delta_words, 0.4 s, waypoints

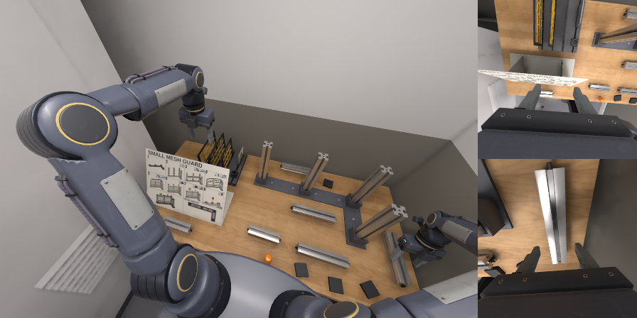R 652 771 146, -8 96 -27, 96 0 -28, 70. L -143 437 494, 0 100 0, 95 0 -30, 65. Base. Camera 839, 0 75 66, 100 0 0

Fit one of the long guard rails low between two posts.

R left 1 down 50 tipaway 0 L right 0 B500500500
